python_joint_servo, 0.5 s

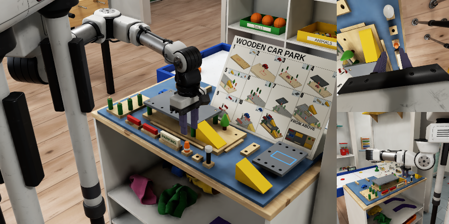R joints 9 90 96 122 -87 -84 -4, 385 -383 104, 0 0 -100, -81 59 0, 34. Torso joints 667. Base. Camera -668 -538 757, 85 18 -49, 18 -98 -4
arm.servo_j([0.149, 1.573, 1.682, 2.128, -1.511, -1.474, -0.078])
arm.gripper.move(0.034)
torso.move(0.667)
base.move(0.000, 0.000, 0.000)

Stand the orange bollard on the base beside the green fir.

arm.servo_j([0.151, 1.533, 1.738, 2.148, -1.450, -1.450, -0.107])
